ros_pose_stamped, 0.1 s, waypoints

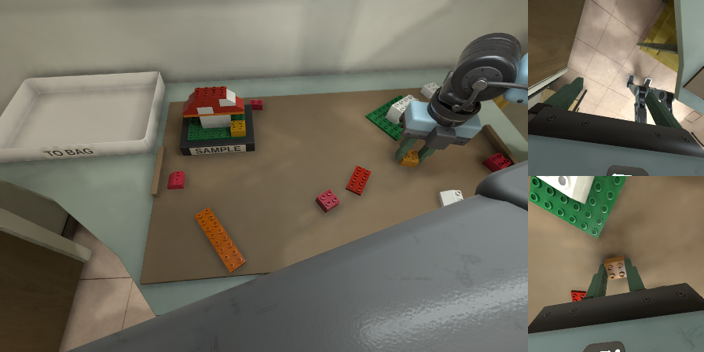R 386 -425 27, 1 0 -100, -52 -85 -1, 30. L 332 374 137, 0 0 -100, 0 -100 0, 110. Base. Head -20 58. Camera 193 -24 453, 50 -18 -85, -34 -94 0
right_pose: {position: {x: 0.3856, y: -0.4251, z: 0.0273}, orientation: {x: -0.962, y: 0.273, z: -0.006, w: 0.003}}
right_gripper: {position: 0.0305}
left_pose: {position: {x: 0.3323, y: 0.3739, z: 0.1365}, orientation: {x: 1.000, y: 0.001, z: -0.001, w: 0.000}}
left_gripper: {position: 0.1100}
base: {forward: 0.0000, left: 0.0000, turn_left: 0.000}
head: {pan: -0.349, tilt: 1.013}

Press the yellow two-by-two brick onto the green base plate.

right_pose: {position: {x: 0.3931, y: -0.4355, z: 0.0549}, orientation: {x: -0.947, y: 0.321, z: -0.006, w: 0.002}}
right_gripper: {position: 0.0003}
left_pose: {position: {x: 0.3322, y: 0.3738, z: 0.1368}, orientation: {x: 1.000, y: 0.000, z: 0.000, w: 0.000}}
base: {forward: 0.0003, left: 0.0002, turn_left: 0.000}
head: {pan: -0.342, tilt: 1.013}
